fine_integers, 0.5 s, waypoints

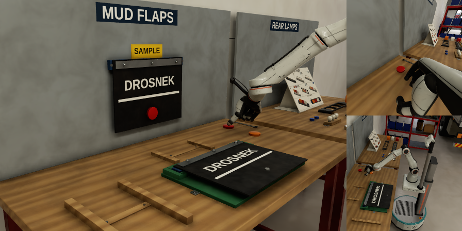R 731 61 80, 53 12 -84, 28 -96 4, 38, tips 21 26 166, 21 108 168, 9 62 106, -14 58 94, -30 55 84. Base. Camera -100 1318 460, 68 -70 -23, -71 -70 1
73098,6113,7990,-29473,-4415,-8685,3784,2137,2570,16600,2093,10769,16801,902,6199,10550,-1397,5759,9355,-3008,5536,8443,0,0,0

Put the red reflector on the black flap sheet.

83382,-6520,3924,-29287,-3920,-8559,3749,2146,2557,16625,2143,10695,16771,884,6173,10534,-1403,5758,9359,-3029,5547,8370,12,3,-2
